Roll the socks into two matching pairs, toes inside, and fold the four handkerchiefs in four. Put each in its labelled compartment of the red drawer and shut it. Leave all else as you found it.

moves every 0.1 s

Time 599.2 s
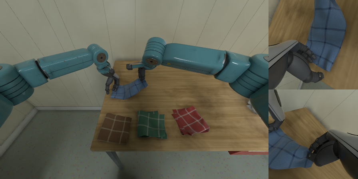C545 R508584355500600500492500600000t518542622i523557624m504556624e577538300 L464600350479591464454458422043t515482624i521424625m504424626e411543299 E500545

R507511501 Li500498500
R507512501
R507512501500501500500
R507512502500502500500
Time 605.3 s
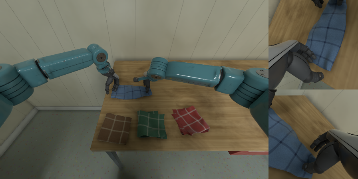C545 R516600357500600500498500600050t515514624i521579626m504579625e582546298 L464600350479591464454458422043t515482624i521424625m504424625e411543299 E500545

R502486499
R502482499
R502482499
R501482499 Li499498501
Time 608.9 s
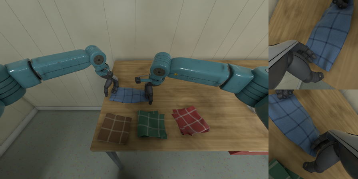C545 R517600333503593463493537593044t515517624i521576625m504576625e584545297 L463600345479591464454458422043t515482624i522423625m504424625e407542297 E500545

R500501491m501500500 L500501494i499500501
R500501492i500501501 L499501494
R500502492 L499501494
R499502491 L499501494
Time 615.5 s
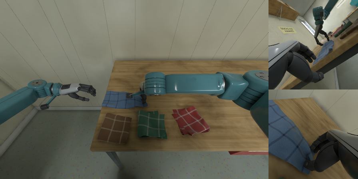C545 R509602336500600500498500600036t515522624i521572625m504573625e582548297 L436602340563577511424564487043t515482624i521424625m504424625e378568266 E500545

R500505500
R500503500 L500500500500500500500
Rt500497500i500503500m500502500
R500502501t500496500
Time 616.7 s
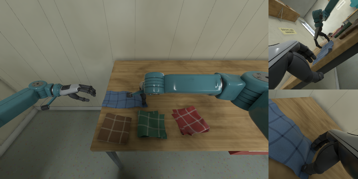C545 R509603339500600500498500600060t515509625i521584626m504583625e582548298 L436602340563576511425564487043t515482624i521424625m504424625e378569266 E500545

R500502503t500493500i500507499m501507500
R500502503t500493499i500507499m501507499
R500502502t500492499i500503500m501508499
R500502502t500493499i500500501
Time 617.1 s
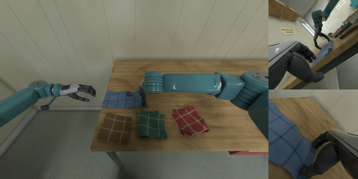C545 R509603340500600500498500600073t515503624i521591625m505591625e581548298 L436602340563577511425564487043t515482624i521424625m504424625e378569266 E500545

R500501503t500492499i500501500m500506500
R500501503i500501500m499499501
R500500503t501495500i500503500m499500501
R500500503m499499500
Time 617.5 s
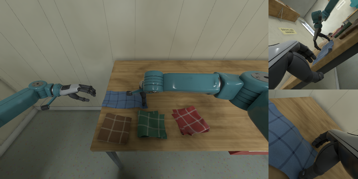C545 R509603341500600500497500600083t515495623i521593625m504595625e581548298 L436602340563576511425564487043t515482624i521424625m504424625e378569266 E500545

R501501503t501499500
Rt500501501
R500499500t500503501m500500501
R500492500t499504501
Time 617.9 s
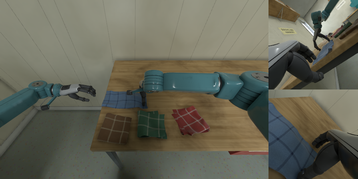C545 R509603342500600500498500600085t516494624i521594625m504595625e581548298 L436602340563577511425564487043t515482624i521424625m504424625e378569266 E500545

R500485500t499505501
R500480500
R499481500i500498500m500498500
R497487499498498503500t500503500m500499499
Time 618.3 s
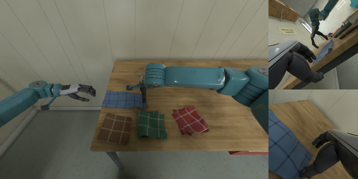C545 R509596342500600501498499600080t515498625i521594625m504594626e581544298 L436602340563576511425564487043t515482624i521424625m504424625e378569266 E500545

R495493497495497507500t500513501i500491501m500496500
R493496496493496509500t500502500i500497500
R491497496492495510500t500501499i500496500m500495500
R490497495491495512500t500499499m500496500
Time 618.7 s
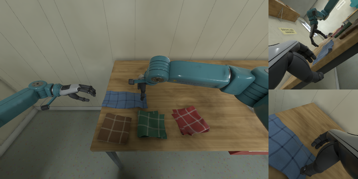C545 R506593340488599491491508599070t515504625i521588626m504590626e584545297 L436602340563576511425564487043t515482624i521424625m504424625e378569266 E500545

R490496494490495513500i500497500m500495500
R490496494490494513500t500504500i500496500m500495500
R490497495490494513500t500504500i500496500m500495500
R490497495490495513500t500504500i500496500m500495500
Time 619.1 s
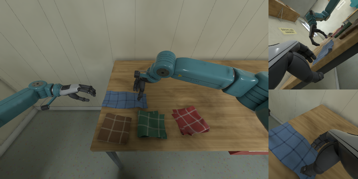C545 R501592337471593475480520596062t515507625i521584626m504584626e587548296 L436602340563576511425564487043t515482624i521424625m504424625e378569266 E500545

R489497495490495512500t500504500i500496500m500495500
R490496495491495512500t500504500i500496500m500496500
R490497495492495511500t500504500i500495500m500495500
R492498495492495510500t500504500m500497500
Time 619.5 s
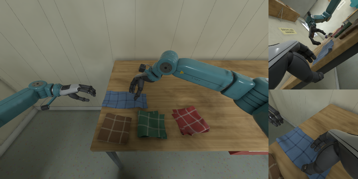C545 R496590334459582461469528591052t515511625i521579626m504578626e587552295 L436602340563577511425564487043t515482624i521424625m504424625e378569266 E500545

R492498496493496508500t500504500
R496499498496498505500t500504500
Rt500504499i500496499m500498499
R500500500t500509499i500493499m500496499
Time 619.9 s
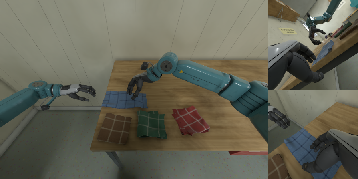C545 R494589333454576454464531588045t515516624i521576625m504576625e587555294 L436602340563577511425564487043t515482624i521424625m504424625e378569266 E500545

Rt500501500i500499500m500499500
R499501500i500503500m500502500
R497507500 L500501501500501498500
R494513500i500502500 L501502501501502496500
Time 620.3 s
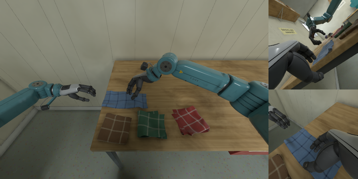C545 R493590333454576454464531588043t515518624i521575625m504576625e586555295 L436602340564576510425565488043t515482624i521424625m504424625e378569267 E500545

R492517500 L502503501501503495500e509511504
R492516500 L502504501501503494500m500501500
R495512500 L501505501500503494500
R498508500 L501504501501503493500e512511506
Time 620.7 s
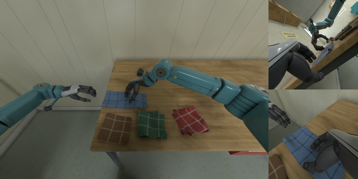C545 R490596333454576454464531588044t515517624i521576625m504577625e584558295 L437604340571570508430571491043t515482624i521424625m504424625e383573269 E500545

R500506500 L502504501501503493500e514512507
R500505500 L502505501500503493500e515511508
R500505500 L502504501500503494500e515509509
R499506500 L502504501501503494500e515507509
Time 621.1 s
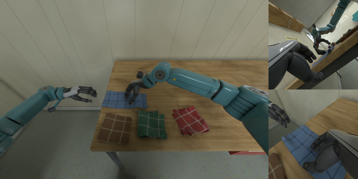C545 R490599333454576454464531588044t515517624i521576625m504577625e584560295 L438605340578562506438578495043t515482624i521424625m504424625e389578272 E500545

L501504501501503495500e514506509
L501503501501502496500e512505508
R499500500 L501502500500501498500
R497500500m500500501
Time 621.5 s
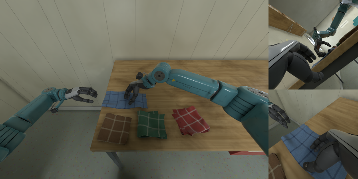C545 R490599333454576454464531588044t515517624i521576625m504577625e583560295 L438606341582557504443582498043t515482624i521424625m504424625e393580275 E500545

R496500500
R496500500
R496500500
R495500500
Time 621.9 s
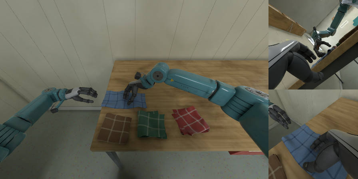C545 R488599333454576454464531588044t515517624i521576625m504576625e582560295 L438606340582558504442582497043t515482624i521424625m504424625e393580275 E500545

R495501500
R496501500
R496500500m500501500
R496500500
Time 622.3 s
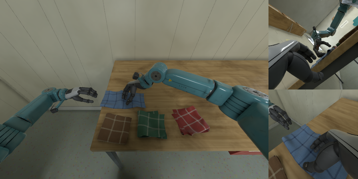C545 R486599333454576454464531588044t515517624i521576625m504576625e580560296 L438606341582558504442582497043t515482624i521424625m504424625e393580275 E500545

R495500500
R496500500
Rm500501500
R499500500
